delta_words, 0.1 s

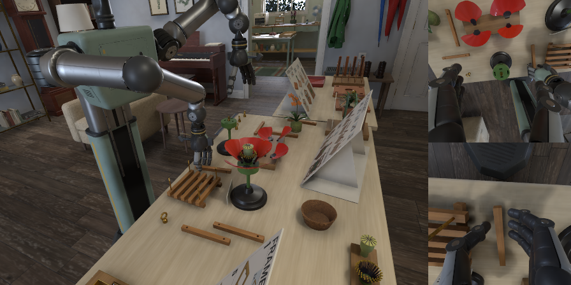R -94 582 887, -1 100 0, 31 0 95, 30, tips 0 -25 145, 23 23 146, 0 23 147, -23 23 146. L 87 290 1019, 0 100 1, -61 0 -79, 126, tips 0 76 145, 23 -74 147, 0 -74 147, -23 -74 147. Base. Camera 607, -3 48 88, 100 7 0

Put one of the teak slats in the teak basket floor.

R down 7 tipaway 0 close 10t500505500i500496500m500495500r500495500 L right 0 B500500500
